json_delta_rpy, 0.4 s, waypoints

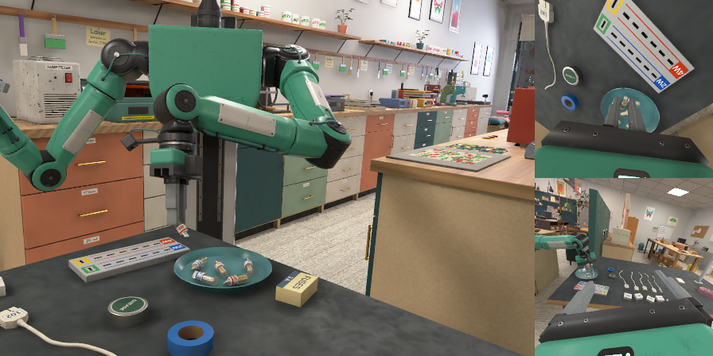R 515 -429 328, 72 69 -7, 67 -65 36, 110. L 680 9 95, 31 5 -95, -91 31 -28, 15. Camera 1452 142 351, -97 4 -22, 3 100 5

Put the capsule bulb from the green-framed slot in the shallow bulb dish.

{"right": {"position": {"x": 0.1, "y": -0.1, "z": 0.0}, "rotation": {"roll": -0.1, "pitch": -0.1, "yaw": 0.0}}, "left": {"position": {"x": -18.9, "y": 53.0, "z": -17.0}, "rotation": {"roll": 18.2, "pitch": 0.2, "yaw": -17.6}, "grip": 0.11}}
